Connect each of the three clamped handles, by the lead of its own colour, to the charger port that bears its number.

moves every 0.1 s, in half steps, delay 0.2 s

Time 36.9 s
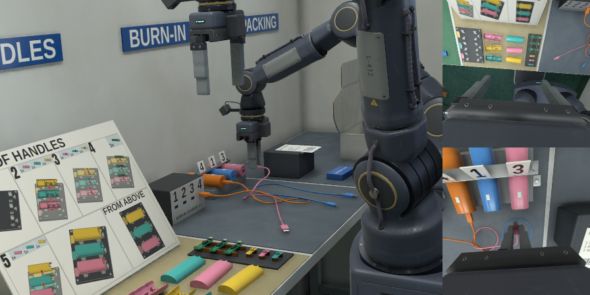C512 R515606672500600499549501587011e578512637 L496532524500600500550500587110e551486470

R498508503
R499504502
hold
hold
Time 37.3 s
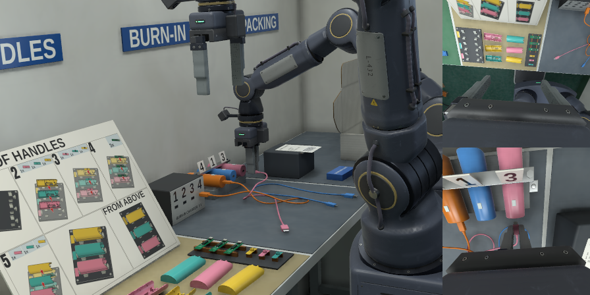C512 R514609675499600500549500587011e575515639 L496532524500600500550500587110e551486470

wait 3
R500498500
R497498501499502497500
R496498502
R495498504
R495498504
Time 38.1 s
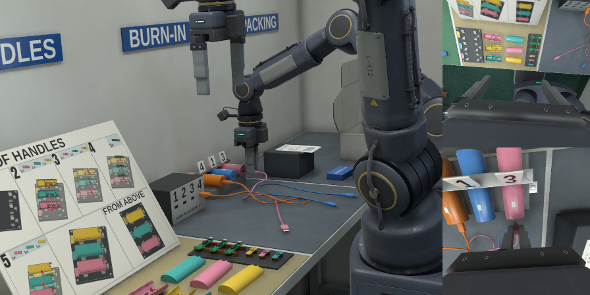C512 R514609675500600500549500587011e575516639 L496532524500600500550500587110e551486470

R492498505
R491498503
R491498503
R490498505
